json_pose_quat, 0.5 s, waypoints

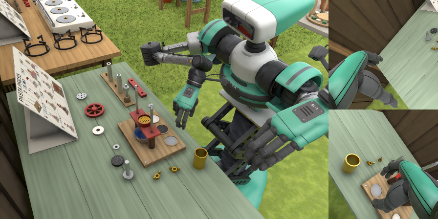R 377 8 903, 2 0 -100, 89 45 1, 63, tips 15 8 125, 24 86 125, 6 86 125, -10 41 65, -22 39 60. L 459 398 1185, 0 0 -100, -95 30 0, 96, tips 15 12 123, 21 -106 124, 4 -106 125, -13 -107 122, -28 -104 102. Base. Camera 836 561 1592, -40 -63 -67, -86 51 3
{"right": {"position": [0.377, 0.008, 0.903], "rotation": [0.008, 0.523, 0.852, 0.003], "gripper": 0.063, "thumb": [0.015, 0.008, 0.125], "index": [0.024, 0.086, 0.125], "middle": [0.006, 0.086, 0.125], "ring": [-0.010, 0.041, 0.065], "little": [-0.022, 0.039, 0.060]}, "left": {"position": [0.459, 0.398, 1.185], "rotation": [0.001, 0.591, -0.807, 0.001], "gripper": 0.096, "thumb": [0.015, 0.012, 0.123], "index": [0.021, -0.106, 0.124], "middle": [0.004, -0.106, 0.125], "ring": [-0.013, -0.107, 0.122], "little": [-0.028, -0.104, 0.102]}, "base": [0.000, 0.000, 0.000]}

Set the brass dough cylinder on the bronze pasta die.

{"right": {"position": [0.379, 0.109, 0.879], "rotation": [0.002, 0.392, 0.920, 0.001], "ring": [-0.010, 0.041, 0.066], "little": [-0.021, 0.039, 0.059]}}
